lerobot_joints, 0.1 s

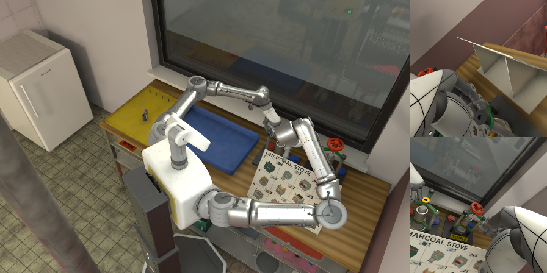R joints 82 66 -40 116 -103 101 -117, 532 -179 1255, 0 0 -100, 100 0 0, 104, tips 9 -10 133, 25 112 135, 6 113 135, -11 113 131. L joints 78 50 -70 88 109 -58 -35, 696 105 1038, 1 1 -100, -12 99 1, 20, tips 16 -32 134, 26 -69 135, 7 -69 135, -11 -45 61. Torso joints 773. Base. Camera -334 -732 2407, 39 55 -74, 81 -58 -1
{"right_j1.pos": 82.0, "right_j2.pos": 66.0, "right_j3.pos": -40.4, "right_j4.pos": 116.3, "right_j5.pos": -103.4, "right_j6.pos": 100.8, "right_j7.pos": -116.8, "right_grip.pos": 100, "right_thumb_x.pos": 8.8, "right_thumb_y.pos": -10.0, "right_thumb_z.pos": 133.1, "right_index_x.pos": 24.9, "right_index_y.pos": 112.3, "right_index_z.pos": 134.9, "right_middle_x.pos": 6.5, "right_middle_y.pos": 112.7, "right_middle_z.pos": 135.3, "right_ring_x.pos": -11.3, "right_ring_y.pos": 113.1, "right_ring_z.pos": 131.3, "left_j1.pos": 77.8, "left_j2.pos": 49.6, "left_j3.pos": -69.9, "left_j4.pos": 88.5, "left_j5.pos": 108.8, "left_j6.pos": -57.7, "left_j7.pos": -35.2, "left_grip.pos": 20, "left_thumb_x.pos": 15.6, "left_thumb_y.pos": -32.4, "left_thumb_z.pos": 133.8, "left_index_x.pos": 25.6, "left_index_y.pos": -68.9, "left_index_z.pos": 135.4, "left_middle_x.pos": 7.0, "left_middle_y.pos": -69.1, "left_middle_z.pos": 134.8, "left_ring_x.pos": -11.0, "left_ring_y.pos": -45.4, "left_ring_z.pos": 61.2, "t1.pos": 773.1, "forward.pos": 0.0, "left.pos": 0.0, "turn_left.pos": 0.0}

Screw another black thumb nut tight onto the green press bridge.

{"right_j1.pos": 81.9, "right_j2.pos": 66.1, "right_j3.pos": -40.3, "right_j4.pos": 116.2, "right_j5.pos": -103.4, "right_j6.pos": 100.7, "right_j7.pos": -116.9, "right_grip.pos": 100, "right_thumb_x.pos": 8.8, "right_thumb_y.pos": -9.9, "right_thumb_z.pos": 133.1, "right_index_x.pos": 24.9, "right_index_y.pos": 112.2, "right_index_z.pos": 134.9, "right_middle_x.pos": 6.5, "right_middle_y.pos": 112.7, "right_middle_z.pos": 135.4, "right_ring_x.pos": -11.4, "right_ring_y.pos": 113.0, "right_ring_z.pos": 131.4, "left_j1.pos": 78.3, "left_j2.pos": 40.9, "left_j3.pos": -63.8, "left_j4.pos": 71.8, "left_j5.pos": 118.2, "left_j6.pos": -78.3, "left_j7.pos": -66.5, "left_grip.pos": 5, "left_thumb_x.pos": 15.6, "left_thumb_y.pos": -44.2, "left_thumb_z.pos": 130.7, "left_index_x.pos": 24.3, "left_index_y.pos": -62.2, "left_index_z.pos": 133.4, "left_middle_x.pos": 6.7, "left_middle_y.pos": -64.4, "left_middle_z.pos": 132.9, "left_ring_x.pos": -10.9, "left_ring_y.pos": -45.9, "left_ring_z.pos": 60.2, "t1.pos": 773.2, "forward.pos": 0.1, "left.pos": 0.1, "turn_left.pos": 0.0}
